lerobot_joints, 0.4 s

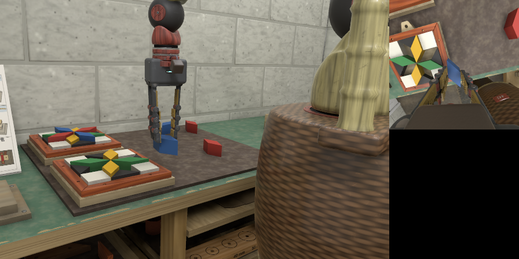R joints -19 3 42 111 -2 24 43, 444 131 986, -1 -1 -100, -38 -92 1, 34. Torso joints 343. Base. Camera -138 673 1186, 65 -73 -23, -74 -67 5
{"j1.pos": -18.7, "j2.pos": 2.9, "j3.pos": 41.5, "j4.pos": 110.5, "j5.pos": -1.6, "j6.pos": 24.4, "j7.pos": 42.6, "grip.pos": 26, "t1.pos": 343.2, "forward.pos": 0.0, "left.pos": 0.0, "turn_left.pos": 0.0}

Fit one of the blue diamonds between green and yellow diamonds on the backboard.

{"j1.pos": -27.2, "j2.pos": 8.4, "j3.pos": 39.5, "j4.pos": 103.4, "j5.pos": -1.1, "j6.pos": 27.8, "j7.pos": 41.0, "grip.pos": 19, "t1.pos": 343.3, "forward.pos": 0.0, "left.pos": 0.0, "turn_left.pos": 0.0}
